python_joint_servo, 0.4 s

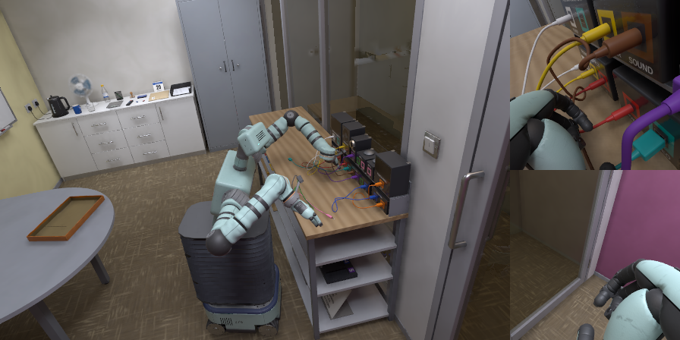R joints 151 122 -96 131 -140 112 -109, 472 -403 242, 46 24 -85, 47 -88 0, 13, tips 14 21 90, 14 57 91, 5 37 62. L joints 137 61 -127 102 -132 104 -38, 617 312 59, 45 12 -88, 24 -97 0, 24, tips 14 -14 91, 13 -66 92, 6 -36 62. Torso joints 97. Base. Camera 451 -1340 1013, -17 86 -49, 98 11 -13
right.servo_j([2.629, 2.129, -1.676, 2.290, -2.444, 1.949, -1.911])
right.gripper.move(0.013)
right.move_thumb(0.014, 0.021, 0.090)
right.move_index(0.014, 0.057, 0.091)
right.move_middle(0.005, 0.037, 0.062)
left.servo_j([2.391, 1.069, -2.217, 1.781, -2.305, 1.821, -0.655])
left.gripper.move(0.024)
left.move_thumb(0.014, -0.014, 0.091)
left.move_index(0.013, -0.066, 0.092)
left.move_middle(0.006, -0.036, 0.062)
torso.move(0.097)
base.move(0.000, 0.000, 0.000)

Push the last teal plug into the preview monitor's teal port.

right.move_thumb(0.014, 0.022, 0.090)
right.move_index(0.014, 0.058, 0.091)
left.servo_j([2.373, 1.048, -2.214, 1.757, -2.317, 1.821, -0.626])
left.gripper.move(0.017)
left.move_thumb(0.013, -0.015, 0.091)
left.move_index(0.014, -0.058, 0.092)
left.move_middle(0.006, -0.036, 0.063)
